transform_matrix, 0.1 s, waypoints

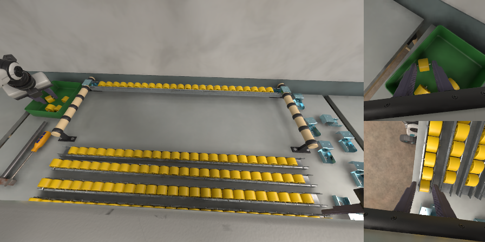R 162 -417 41, 0 0 -100, 100 0 0, 42. L 598 666 32, 36 35 -87, 70 -71 0, 40. Base. Head 3 54. Camera 143 4 525, 58 3 -81, 5 -100 0
right matrix: -0.001 1.000 0.000 0.162 1.000 0.001 0.003 -0.417 0.003 0.000 -1.000 0.041; gripper: 0.042
left matrix: 0.617 0.702 0.356 0.598 0.610 -0.713 0.347 0.666 0.497 0.004 -0.868 0.032; gripper: 0.040
base: 0.000 0.000 0.000
head: 0.050 0.949

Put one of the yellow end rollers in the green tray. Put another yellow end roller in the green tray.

right matrix: 0.000 1.000 0.000 0.162 1.000 0.000 0.009 -0.417 0.009 0.000 -1.000 0.040
left matrix: 0.609 0.710 0.353 0.588 0.619 -0.704 0.349 0.666 0.497 0.006 -0.868 0.062
head: 0.068 0.945
